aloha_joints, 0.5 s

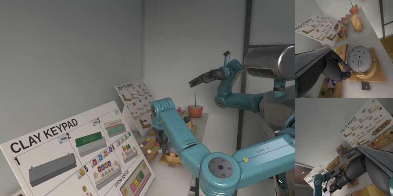R joints 96 52 -16 144 79 -86 150, 478 -126 313, 30 95 -12, 86 -32 -39, 96, tips 15 -12 123, 21 106 124, 4 106 125. L joints 92 33 -50 94 84 -82 -8, 616 100 50, -7 -5 -100, -46 89 -1, 10, tips 15 -29 124, 15 -64 125, 6 -44 68. Torso joints 62. Camera 451 915 408, 27 -95 -18, -96 -27 0
[1.614, 0.570, -0.873, 1.641, 1.460, -1.432, -0.147, 0.10, 0.015, -0.029, 0.124, 0.015, -0.064, 0.125, 0.006, -0.044, 0.068, 1.679, 0.910, -0.287, 2.513, 1.372, -1.502, 2.609, 1.00, 0.015, -0.012, 0.123, 0.021, 0.106, 0.124, 0.004, 0.106, 0.125, 0.062]

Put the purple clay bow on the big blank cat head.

[1.614, 0.570, -0.873, 1.642, 1.460, -1.432, -0.147, 0.16, 0.015, -0.026, 0.124, 0.015, -0.068, 0.125, 0.006, -0.043, 0.070, 1.679, 0.911, -0.287, 2.513, 1.372, -1.502, 2.610, 1.00, 0.015, -0.012, 0.123, 0.021, 0.106, 0.124, 0.004, 0.106, 0.125, 0.062]
